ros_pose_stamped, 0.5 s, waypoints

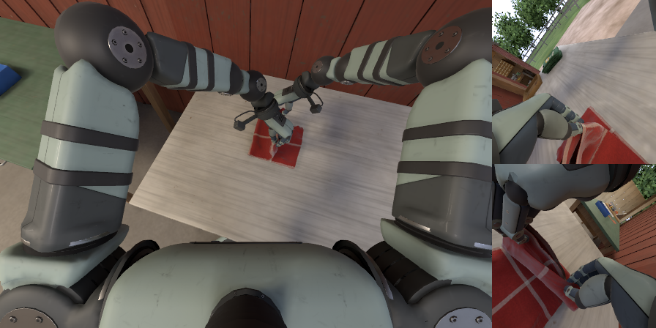R 556 -121 887, -2 -6 -100, 24 97 -6, 0, tips 14 38 102, 17 49 105, 3 49 104, -11 46 102. L 432 -97 902, 1 1 -100, 40 92 1, 0, tips 11 -35 105, 16 -43 106, 3 -43 106, -11 -39 102. Base. Head 0 64. Camera 118 -1 1401, 44 0 -90, 0 -100 0
right_pose: {position: {x: 0.5561, y: -0.1209, z: 0.8868}, orientation: {x: -0.122, y: -0.992, z: 0.032, w: 0.006}}
right_gripper: {position: 0.0000}
right_thumb: {thumb_x: 0.0136, thumb_y: 0.0377, thumb_z: 0.1017}
right_index: {index_x: 0.0173, index_y: 0.0489, index_z: 0.1046}
right_middle: {middle_x: 0.0032, middle_y: 0.0490, middle_z: 0.1038}
right_ring: {ring_x: -0.0108, ring_y: 0.0461, ring_z: 0.1024}
left_pose: {position: {x: 0.4324, y: -0.0974, z: 0.9022}, orientation: {x: 0.203, y: 0.979, z: 0.005, w: 0.003}}
left_gripper: {position: 0.0000}
left_thumb: {thumb_x: 0.0113, thumb_y: -0.0347, thumb_z: 0.1052}
left_index: {index_x: 0.0160, index_y: -0.0431, index_z: 0.1056}
left_middle: {middle_x: 0.0033, middle_y: -0.0434, middle_z: 0.1059}
left_ring: {ring_x: -0.0108, ring_y: -0.0387, ring_z: 0.1025}
base: {forward: 0.0000, left: 0.0000, turn_left: 0.000}
head: {pan: 0.001, tilt: 1.115}

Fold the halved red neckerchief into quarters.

right_pose: {position: {x: 0.5481, y: -0.1438, z: 0.8619}, orientation: {x: -0.112, y: -0.993, z: 0.040, w: 0.006}}
right_thumb: {thumb_x: 0.0147, thumb_y: 0.0461, thumb_z: 0.0981}
right_index: {index_x: 0.0172, index_y: 0.0415, index_z: 0.1020}
right_middle: {middle_x: 0.0034, middle_y: 0.0472, middle_z: 0.1031}
right_ring: {ring_x: -0.0108, ring_y: 0.0460, ring_z: 0.1024}
left_pose: {position: {x: 0.4226, y: -0.1269, z: 0.8691}, orientation: {x: 0.216, y: 0.976, z: 0.005, w: 0.003}}
left_gripper: {position: 0.0001}
left_thumb: {thumb_x: 0.0142, thumb_y: -0.0554, thumb_z: 0.0966}
left_index: {index_x: 0.0163, index_y: -0.0309, index_z: 0.1004}
left_middle: {middle_x: 0.0039, middle_y: -0.0361, middle_z: 0.1022}
left_ring: {ring_x: -0.0108, ring_y: -0.0395, ring_z: 0.1024}
base: {forward: 0.0000, left: 0.0001, turn_left: 0.000}
head: {pan: 0.001, tilt: 1.114}
